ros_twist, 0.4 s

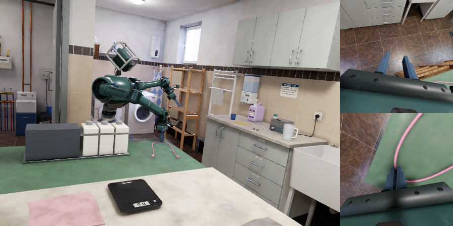R 482 -50 874, 7 0 -100, 2 -100 0, 5. L 490 234 1124, 58 26 -77, 41 -91 0, 34. Base. Camera 1104 -1663 1405, -33 93 -18, 93 36 10

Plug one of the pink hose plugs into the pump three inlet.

right_twist: {linear: {x: -0.002, y: 0.001, z: 0.000}, angular: {x: 0.00, y: 0.00, z: 0.00}}
right_gripper: {position: 0.034}
left_twist: {linear: {x: 0.000, y: 0.000, z: 0.000}, angular: {x: 0.00, y: 0.00, z: 0.00}}
left_gripper: {position: 0.034}
cmd_vel: {linear: {x: 0.000, y: 0.000}, angular: {z: 0.000}}
